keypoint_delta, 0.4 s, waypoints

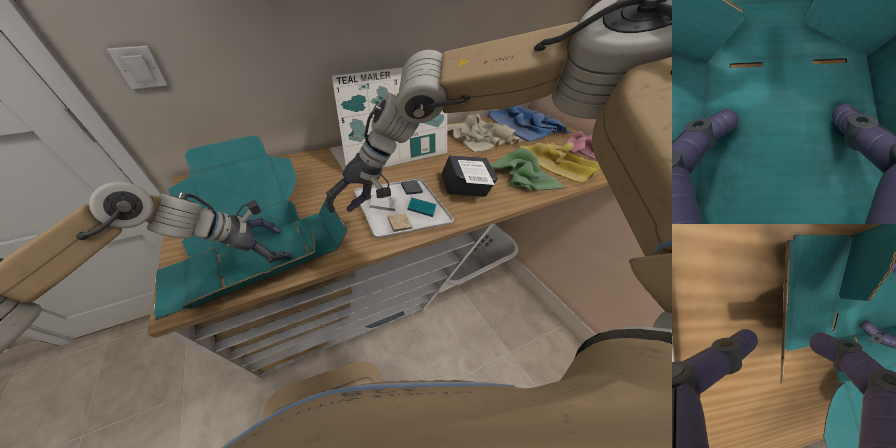R 15 398 400, -39 92 -3, -84 -37 -40, 38, tips 0 -28 146, 0 27 146. L -142 465 342, 61 73 30, 44 0 -90, 69, tips 0 44 146, 0 -42 146. Base. Camera 482, 0 76 66, 100 0 0

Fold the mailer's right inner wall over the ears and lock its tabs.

R488530490491495495511504505t500506500i500495500 L501510498499502495494502503t500500500i500497501 B500500500
